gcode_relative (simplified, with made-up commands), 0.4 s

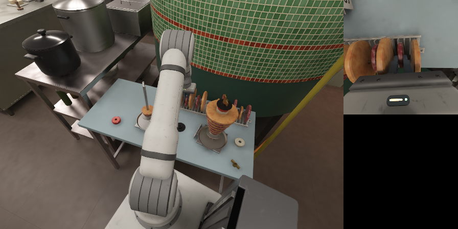R 232 -610 859, -8 -15 -98, 98 17 -11, 13. Base. Head -61 50. Camera -39 83 1587, 31 -56 -77, -88 -48 0

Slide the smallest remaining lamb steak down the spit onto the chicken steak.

G91 G1 X2.3 Y0.1 Z36.0 A0.0 B-2.1 C0.0 S11.0
